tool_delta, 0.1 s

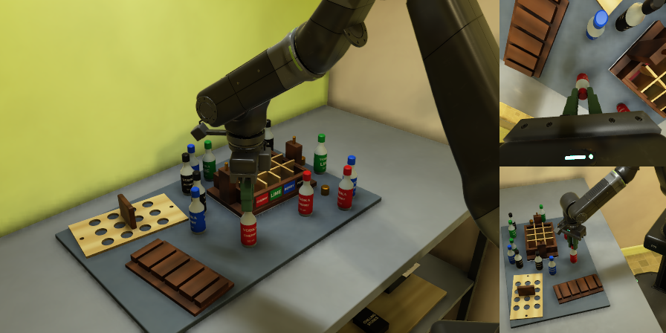R -13 507 781, 0 100 0, 11 0 99, 16. Base. Camera 621, -1 48 88, 100 2 0

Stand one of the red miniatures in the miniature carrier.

R500501491500500502493 B500500500
